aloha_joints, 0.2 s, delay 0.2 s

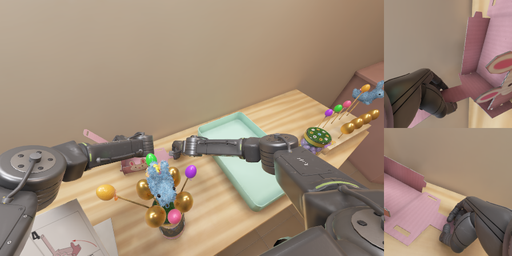R joints 54 31 -89 71 29 -31 83, 603 -119 -3, 4 34 -94, 99 -10 1, 0, tips 15 30 88, 16 49 89, 6 36 61, -8 34 54, -18 33 48. L joints 80 0 -125 60 39 -80 62, 627 110 100, 8 77 -64, -99 11 0, 7, tips 12 -25 104, 13 -52 105, 6 -38 54, -9 -35 48, -18 -35 44. Torso joints 759. Base. Head -21 46. Camera 129 -29 670, 65 -25 -72, -36 -93 0
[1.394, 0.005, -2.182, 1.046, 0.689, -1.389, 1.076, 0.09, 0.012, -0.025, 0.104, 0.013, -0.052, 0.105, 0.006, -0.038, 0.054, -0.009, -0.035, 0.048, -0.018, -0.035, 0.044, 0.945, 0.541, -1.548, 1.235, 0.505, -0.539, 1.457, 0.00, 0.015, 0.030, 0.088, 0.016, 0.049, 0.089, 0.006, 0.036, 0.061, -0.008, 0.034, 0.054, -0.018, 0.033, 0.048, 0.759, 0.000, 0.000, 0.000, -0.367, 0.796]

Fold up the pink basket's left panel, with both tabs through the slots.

[1.372, -0.045, -2.194, 0.981, 0.686, -1.416, 1.047, 0.00, 0.014, -0.030, 0.102, 0.013, -0.050, 0.104, 0.006, -0.037, 0.055, -0.009, -0.035, 0.049, -0.018, -0.035, 0.045, 0.941, 0.536, -1.551, 1.222, 0.508, -0.532, 1.455, 0.06, 0.015, 0.027, 0.090, 0.015, 0.052, 0.091, 0.005, 0.037, 0.061, -0.008, 0.034, 0.053, -0.018, 0.033, 0.048, 0.758, 0.000, 0.000, 0.000, -0.367, 0.796]
